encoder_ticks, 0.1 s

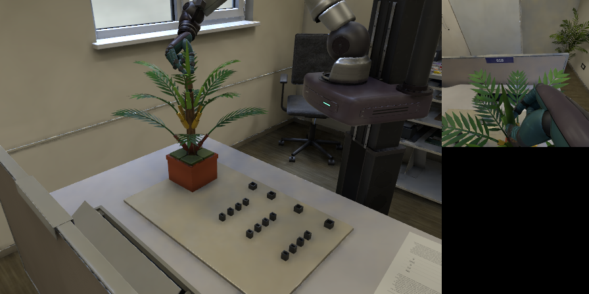R joints 54 42 17 85 42 71 -64, 501 -176 408, -22 61 -76, 95 31 -2, 3, tips 16 33 124, 16 57 125, 7 45 62, -11 43 56, -22 42 51. Torso joints 824. Base. Camera 666 879 673, -22 -86 -45, -97 25 -1
2664,2529,2247,3010,2522,2854,1319,3,16,33,124,16,57,125,7,45,62,-11,43,56,-22,42,51,824,0,0,2048

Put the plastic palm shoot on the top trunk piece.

2664,2537,2247,3012,2523,2846,1312,0,17,45,121,18,46,122,7,45,62,-10,43,56,-22,42,52,824,0,0,2048
